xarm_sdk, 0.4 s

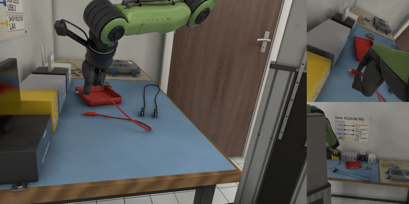R 367 -543 76, 11 -15 -98, -81 -59 0, 0, tips 17 35 106, 18 56 109, 6 45 63, -10 43 56. Base. Camera 797 -135 268, -85 -41 -33, -47 88 10
arm.set_servo_cartesian([367.3, -543.2, 75.6, -180.0, -10.6, -54.2])
arm.set_gripper_position(2)
arm.move_thumb(17.3, 35.0, 106.5)
arm.move_index(18.5, 55.6, 108.7)
arm.move_middle(6.3, 44.8, 62.6)
arm.move_ring(-10.1, 43.2, 55.6)
base.move(0.0, 0.0, 0.0)

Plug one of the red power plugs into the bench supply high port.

arm.set_servo_cartesian([397.1, -557.8, 31.2, -172.0, -16.7, -52.3])
arm.set_gripper_position(0)
arm.move_thumb(19.4, 47.0, 100.0)
arm.move_index(21.5, 43.5, 101.1)
arm.move_middle(6.3, 44.7, 62.9)
arm.move_ring(-10.0, 42.5, 56.2)
